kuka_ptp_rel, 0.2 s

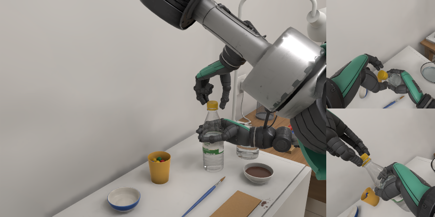R joints 64 -4 -88 55 -122 -10 -98, 521 304 117, -17 97 -17, 98 18 9, 20, tips 16 25 123, 21 64 124, 4 56 124, -12 63 119, -28 83 110. L joints -35 135 36 112 77 -70 102, 527 276 220, 1 0 -100, -74 -67 -1, 44, tips 15 -17 124, 23 -76 125, 7 -76 126, -10 -40 66, -22 -39 59. Torso joints 260. Camera -345 477 548, 93 -6 -36, -7 -100 -2

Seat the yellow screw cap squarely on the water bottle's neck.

R: PTP_REL {A1 0.03, A2 -0.04, A3 -0.05, A4 -0.07, A5 0.00, A6 -0.02, A7 0.05}
R: GRIP(4.7)
L: PTP_REL {A1 0.21, A2 -0.22, A3 -0.10, A4 0.39, A5 -0.10, A6 -0.10, A7 0.14}
L: GRIP(34.5)
L: SET_thumb({thumb_x 0.0, thumb_y -1.6, thumb_z 0.0})
L: SET_index({index_x 0.0, index_y 2.4, index_z 0.0})
L: SET_middle({middle_x 0.0, middle_y 3.0, middle_z 0.0})
